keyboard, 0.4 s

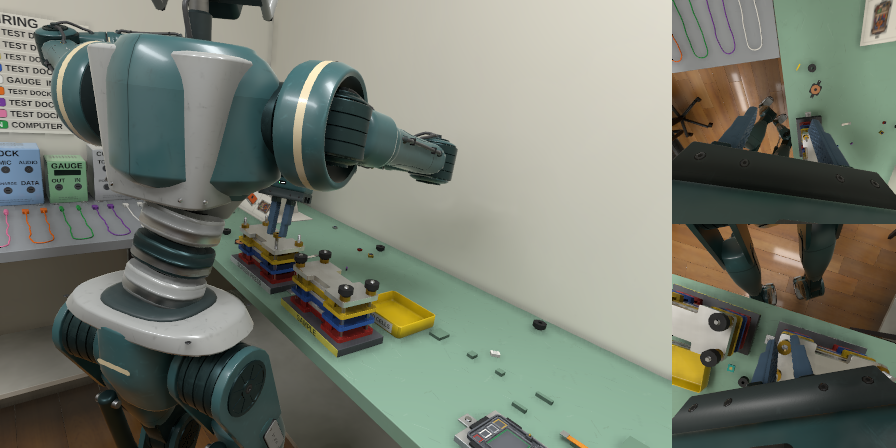R -98 307 912, -11 96 -25, -92 0 40, 19. L -351 141 1159, 0 100 1, 96 0 28, 72. Base. Camera 1269, 3 29 96, 99 -11 0

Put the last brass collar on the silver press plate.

R> f21 x19
